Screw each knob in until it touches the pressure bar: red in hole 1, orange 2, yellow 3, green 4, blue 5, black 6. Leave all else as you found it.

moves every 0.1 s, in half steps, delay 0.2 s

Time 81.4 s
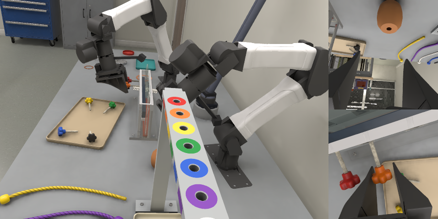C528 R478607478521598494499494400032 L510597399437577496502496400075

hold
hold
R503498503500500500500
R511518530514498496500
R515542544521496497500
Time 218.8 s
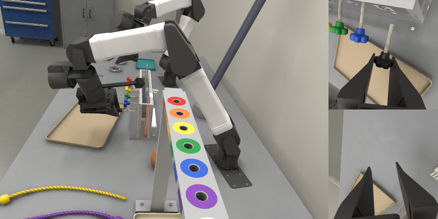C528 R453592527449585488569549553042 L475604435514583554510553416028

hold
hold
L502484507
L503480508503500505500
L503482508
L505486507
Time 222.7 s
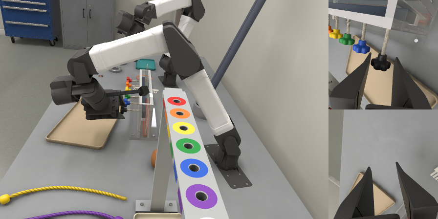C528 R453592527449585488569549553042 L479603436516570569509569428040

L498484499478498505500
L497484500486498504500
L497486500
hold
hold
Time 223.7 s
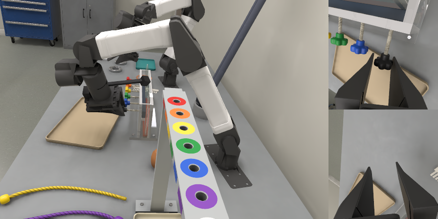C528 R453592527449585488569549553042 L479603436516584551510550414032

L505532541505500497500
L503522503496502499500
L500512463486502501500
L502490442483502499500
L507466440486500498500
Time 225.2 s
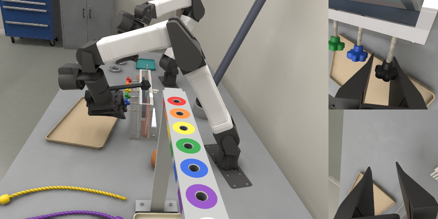C528 R453592527449585488569549553042 L479608439516585551509550414032

L500490445483502501500
L501466440486502501500
L501456443
L501458462494498500500
L503470500507496498500
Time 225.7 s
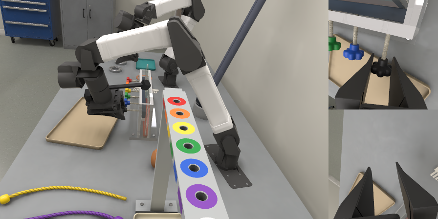C528 R453592527449585488569549553042 L479606435516587547508546412032

L502482538520496498500
L502506557520498498500
L502528565520498498500
L503536558514500499500
L503532539508502499500
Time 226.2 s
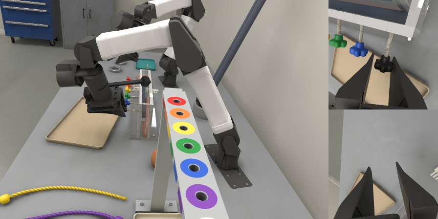C528 R453592527449585488569549553042 L479605437516584551510550414032

L500520503497502500500
L499510467487502502500
L500490445483502501500
L505464439484502500500
L507454443490498499500
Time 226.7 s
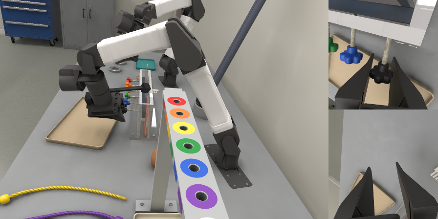C528 R453592527449585488569549553042 L479610437515586548508547412032

L505458457494498500500
L503466497507496498500
L500476537518498497500
L500504555518498500500
L499528562517498499500
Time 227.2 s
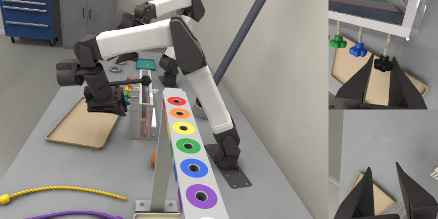C528 R453592527449585488569549553042 L480603436517585550510549414032

L502540559514500499500
L503532542508502499500
L503522503497502500500
L501512464487502502500
L502488442483502501500
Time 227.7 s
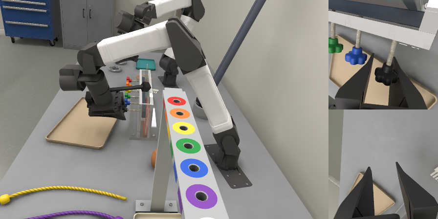C528 R453592527449585488569549553042 L479609440515585551509550414031

L505462439486502501500
L505450441489500501500
L504454459494498500500
L504464498506498500500
L501474535517496499500
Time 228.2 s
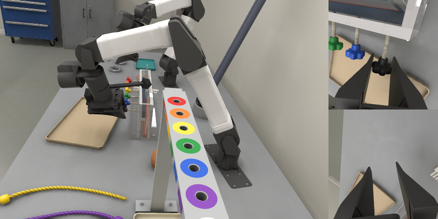C528 R453592527449585488569549553042 L480605435516586548509547412032

L501500554518498500500
L499522562518498500500
L502530559516500500500
L501526543507502501500
L499518504499502502500
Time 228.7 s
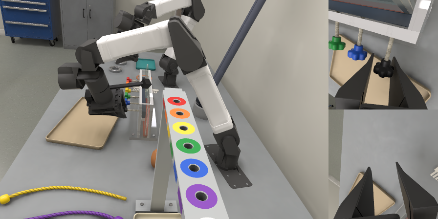C528 R453592527449585488569549553042 L480606438516584551511550414032

L498510469487502502500
L500490448485502503500
L504464440486502501500
L504452443489500501500
L503456453493498502500
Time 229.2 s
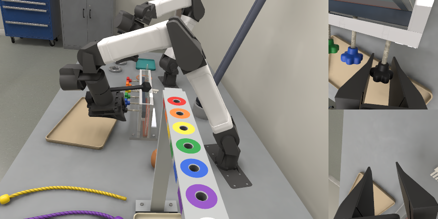C528 R453592527449585488569549553042 L480608436516587547508546412032

L501470459
hold
hold
hold
L498488509506500502500
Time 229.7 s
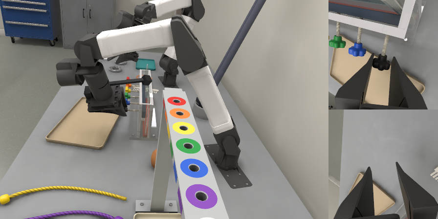C528 R453592527449585488569549553042 L480603434517586548510547412032

L498486546518498500500
L496506560518498500500
L496530563516500500500
L496540560513502500500
L495536546509502502500
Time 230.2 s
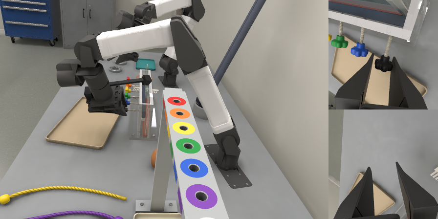C528 R453592527449585488569549553042 L480604437517584551512550414032

L495524503497502503500
L494514466489502504500
L498492443485502503500
L501468438485502503500
L501456440489500501500
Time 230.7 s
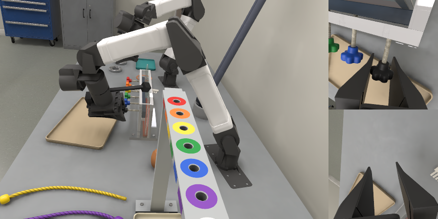C528 R453592527449585488569549553042 L479609437516586548509547412032

L501458459494498500500
L503468497506498500500
L503478539517496499500
L500504558518498500500
L500528568518498500500
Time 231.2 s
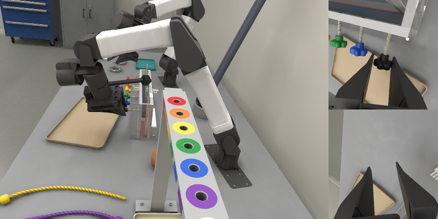C528 R453592527449585488569549553042 L480603435517585550510549413032

L499534562514502502500
L499530544508502499500
L499518504497502500500
L496510465487502502500
L497492442482502503500
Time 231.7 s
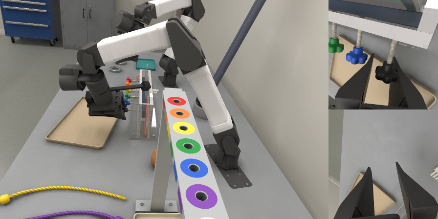C528 R453592527449585488569549553042 L479609440516584551509550414031

L501466440486502501500
L501458443489500501500
L501462459494498500500
L500470500507496501500
L500476540518496500500
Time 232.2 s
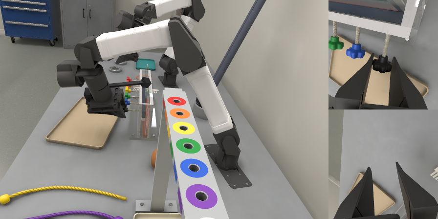C528 R453592527449585488569549553042 L480604435517586548509547412032

L500500558520498498500
L500522565
L502532562516500500500
L501530545510502501500
L500518506499502502500
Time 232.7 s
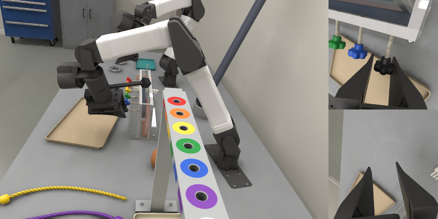C528 R453592527449585488569549553042 L479606438516585551510550414032

L498506469489502504500
L499486446485502503500
L499462439486500501500
L501452440
L499458457496498502500
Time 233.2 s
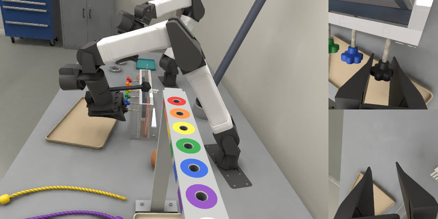C528 R453592527449585488569549553042 L479608436516587546507546411031

L498468499507498501500
L495478543521496500500
L498504561521498500500
L498530564
L499540562514500499500
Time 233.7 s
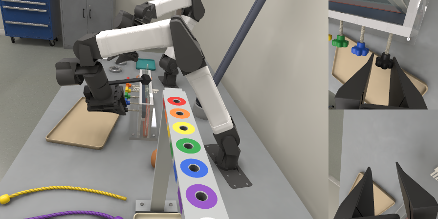C528 R453592527449585488569549553042 L480602436517585550510549414032

L501534545508502499500
L500522503499502502500
L500510463487502502500
L500488442483502504500
L501462438485502503500
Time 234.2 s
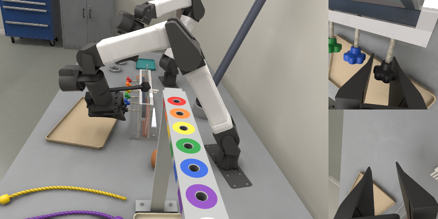C528 R453592527449585488569549553042 L479609439516585550509549413031

L502452439487500502500
L502456454493498502500
L501468496506496500500
L501478535517496499500
L501502554520498498500
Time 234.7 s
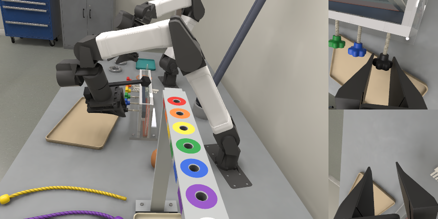C528 R453592527449585488569549553042 L479603435517586548509548413031

L500526565
L500534558514500499500
L502532541506502500500
L502524504497502500500
L500516466487502502500
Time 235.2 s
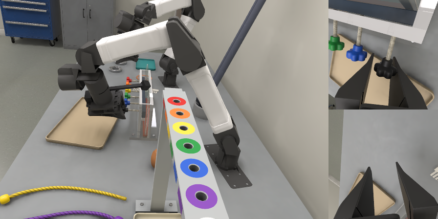C528 R453592527449585488569549553042 L479608439516584551510550414032

L503492444483502501500
L505468439483502501500
L507454443489500501500
L505456451
L504466456
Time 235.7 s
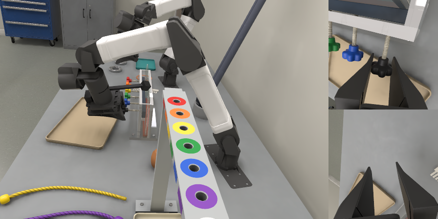C528 R453592527449585488569549553042 L479607436516587547508546412032

L502478460489500504500
hold
hold
L501488508505502504500
L502486544517500501500
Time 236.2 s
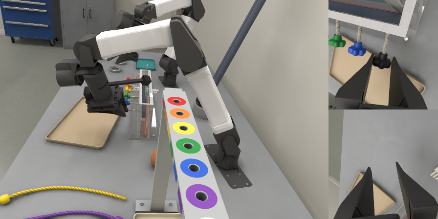C528 R453592527449585488569549553042 L480603434517586548511547412031

L501508561518500500500
L501530564516500500500
L502536559513502500500
L502530544507502501500
L499520502497502500500
